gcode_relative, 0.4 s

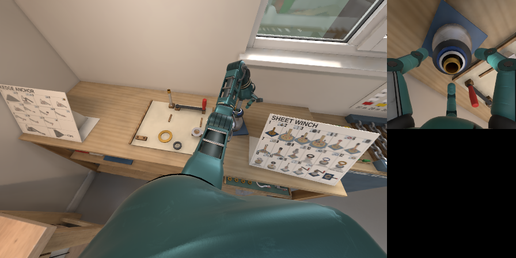R 499 -436 165, -1 -1 -100, 22 97 -1, 94, tips 0 -55 153, 48 27 153, -48 27 152. Base. Camera 98 -24 704, 53 -19 -83, -33 -94 0

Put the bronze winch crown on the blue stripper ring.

G91 G1 X18.6 Y38.9 Z31.7 A-1.4 B1.9 C9.5 S94.4
